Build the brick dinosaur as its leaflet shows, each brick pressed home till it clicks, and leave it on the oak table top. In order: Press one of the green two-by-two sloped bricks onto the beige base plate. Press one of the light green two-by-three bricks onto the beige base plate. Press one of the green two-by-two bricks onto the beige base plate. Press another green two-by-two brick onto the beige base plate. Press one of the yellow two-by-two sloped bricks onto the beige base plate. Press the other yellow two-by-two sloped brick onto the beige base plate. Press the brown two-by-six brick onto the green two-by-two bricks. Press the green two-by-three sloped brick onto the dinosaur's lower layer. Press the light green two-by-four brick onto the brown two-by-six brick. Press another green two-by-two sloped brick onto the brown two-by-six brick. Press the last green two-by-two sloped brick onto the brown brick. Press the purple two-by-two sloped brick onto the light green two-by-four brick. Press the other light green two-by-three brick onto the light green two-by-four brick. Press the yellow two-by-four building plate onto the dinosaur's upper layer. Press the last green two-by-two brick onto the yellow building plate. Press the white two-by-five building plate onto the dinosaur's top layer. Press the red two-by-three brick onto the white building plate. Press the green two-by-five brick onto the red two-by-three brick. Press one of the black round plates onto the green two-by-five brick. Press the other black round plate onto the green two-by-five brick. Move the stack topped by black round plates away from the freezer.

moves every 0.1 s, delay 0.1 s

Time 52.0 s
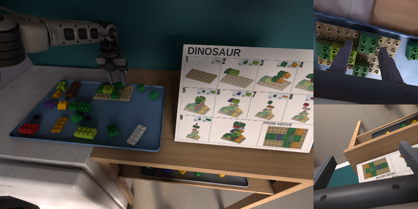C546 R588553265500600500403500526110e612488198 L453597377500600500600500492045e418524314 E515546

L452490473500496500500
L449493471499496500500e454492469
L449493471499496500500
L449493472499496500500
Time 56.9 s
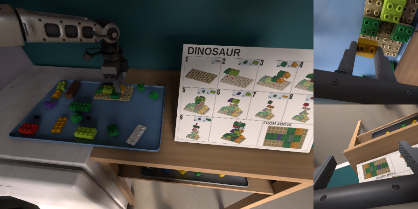C546 R588553265500600500403500526110e613488198 L464596363500600499510501600030e416521313 E515546

L499503500501499500500
hold
hold
L500508501
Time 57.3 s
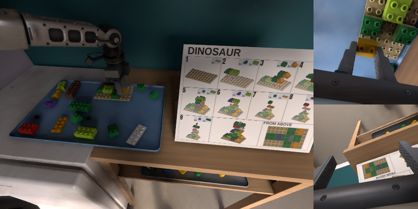C546 R588553265500600500403500526110e613488198 L464597363500600500508500600030e416522313 E515546

L500515501
L499515500
L499509500
L499506500
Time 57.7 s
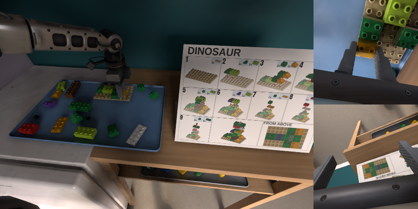C546 R588553265500600500403500526110e613488198 L464602363500600500508500600030e416524314 E515546

L499505500
L500507500
L500509500
L500511500
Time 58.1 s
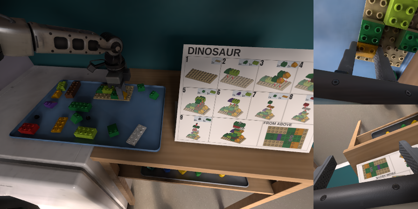C546 R588553265500600500403500526110e613488198 L464604363500600500508500600030e416525314 E515546

L500512500
hold
L500511500
L500507500
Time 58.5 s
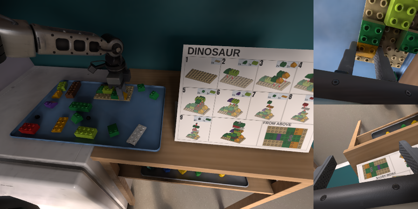C546 R588554265500600500403500526110e613488199 L464604363500600500509500600030e417525315 E515546

L500502500
L500501500
hold
hold
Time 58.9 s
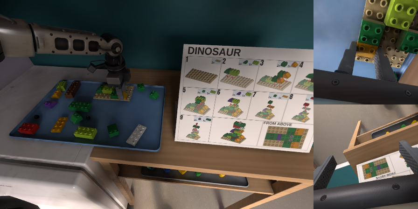C546 R588553265500600500403500526110e613488198 L464604363500600500508500600030e417525314 E515546

hold
L500500500500500500511
L500498500
L500490500
L497482500
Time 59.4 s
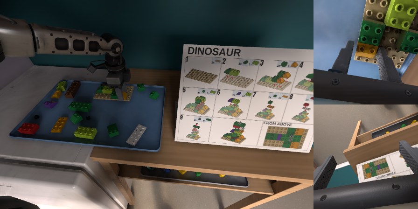C546 R588553265500600500403500526110e613488198 L464604363500600500509500600041e417525314 E515546

L484479501
L469481502500499500500
L454486503
L446491503499498500500
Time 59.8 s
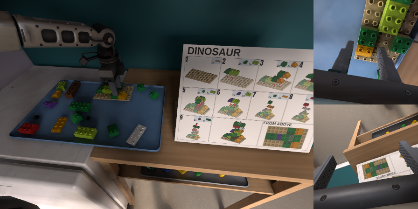C546 R588553265500600500403500526110e613488198 L455595363500600500508500600041e408522309 E515546

L443493503e474499482
L442494504500498501500e477498482
L442494504500498501500
L442494503500498500500
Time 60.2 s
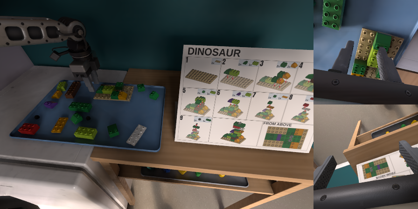C546 R588554265500600500403500526110e613488198 L433593365500600500505500600041e400522303 E515546

L443494503500498500500
L443494504
L444495504500498501500
L448498503
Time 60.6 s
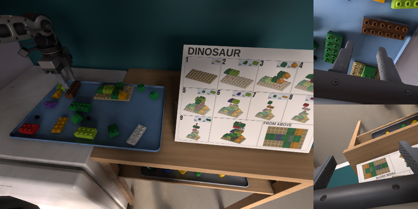C546 R588554265500600500403500526110e613488198 L406590366500600499503500600041e392524296 E515546

L464508502500499500500
L481516501
L494515501
L499508501
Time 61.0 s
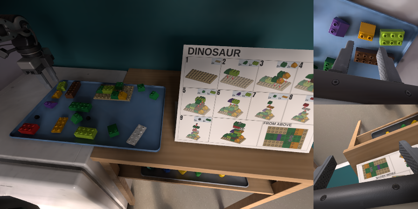C546 R588554265500600500403500526110e613488198 L392594367501600499501501600041e392526296 E515546

L500503500
hold
hold
L500510498
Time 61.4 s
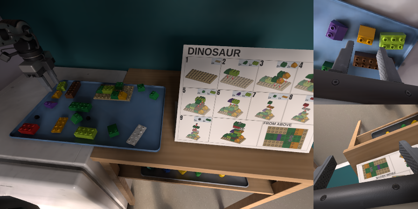C546 R588554265500600500403500526110e613488198 L392595367500600499501501600041e392527296 E515546

L499520497501502501500
L498524497
L499521499500501500500
L500515500
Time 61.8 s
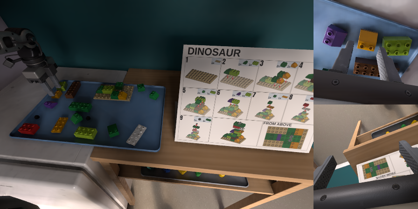C546 R588554265500600500403500526110e613488198 L392602366499600500503500600041e392529296 E515546

L500508500
hold
L501500500
L501500500500500500460
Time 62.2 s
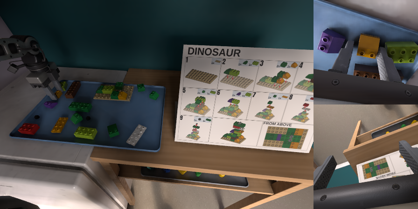C546 R588554265500600500403500526110e613488198 L392606366500600500503500600041e393530297 E515546

hold
hold
hold
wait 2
L500487500
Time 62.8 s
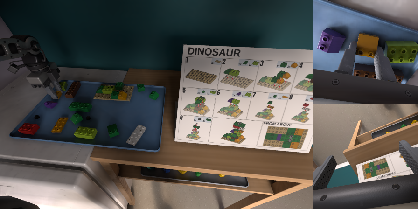C546 R588554265500600500403500526110e613488198 L392606366500600500503500600030e393530297 E515546

L501475501500502500500e498488496
L510474502500513500500
L521481503500526500500
L529489505500536500500
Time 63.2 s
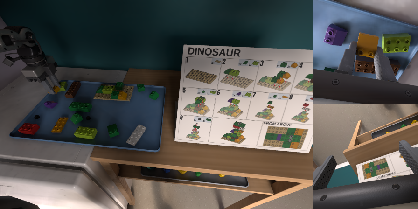C546 R588554265500600500403500526110e613488198 L394598366500600500511500599030e392527296 E515546

L532495506500541500500
L533498506499542500500
L533498506499542500500
L534498506500543500500
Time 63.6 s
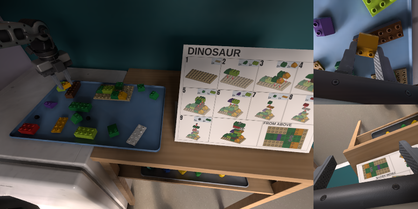C546 R588554265500600500403500526110e613488198 L408595369500600500569501573030e396526300 E515546

L533498506500543500500e513496511
L533497506500542500500
L533497507500542499500
L533498506500543499500
